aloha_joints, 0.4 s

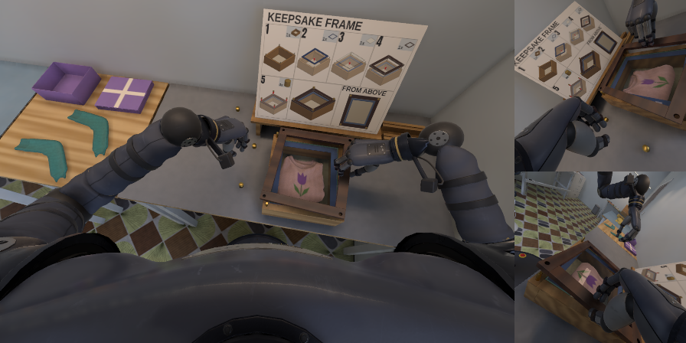R joints -10 45 4 117 85 -83 -63, 354 -263 916, 2 11 -99, 16 98 11, 18, tips 18 28 124, 22 59 125, 6 61 124, -10 43 56, -22 42 51. L joints 28 35 -50 128 35 -78 20, 407 57 954, 0 0 -100, -71 71 0, 12, tips 15 -33 125, 21 -60 126, 4 -60 125, -13 -61 121, -27 -63 109. Torso joints 780. Base. Head 0 66. Camera 109 -1 1468, 41 0 -91, 0 -100 0
[0.493, 0.614, -0.864, 2.242, 0.618, -1.360, 0.352, 0.12, 0.015, -0.033, 0.125, 0.021, -0.060, 0.126, 0.004, -0.060, 0.125, -0.013, -0.061, 0.121, -0.027, -0.063, 0.109, -0.166, 0.777, 0.074, 2.034, 1.478, -1.443, -1.102, 0.18, 0.018, 0.028, 0.124, 0.022, 0.059, 0.125, 0.006, 0.061, 0.124, -0.010, 0.043, 0.056, -0.022, 0.042, 0.051, 0.780, 0.000, 0.000, 0.000, -0.001, 1.151]

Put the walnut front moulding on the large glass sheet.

[0.492, 0.615, -0.863, 2.241, 0.619, -1.358, 0.351, 0.12, 0.016, -0.033, 0.125, 0.021, -0.061, 0.126, 0.004, -0.060, 0.126, -0.013, -0.061, 0.121, -0.027, -0.063, 0.109, -0.161, 0.776, 0.064, 2.029, 1.473, -1.443, -1.106, 0.03, 0.015, 0.058, 0.112, 0.021, 0.046, 0.120, 0.006, 0.049, 0.119, -0.010, 0.044, 0.056, -0.021, 0.042, 0.051, 0.780, 0.000, 0.000, 0.000, 0.001, 1.150]
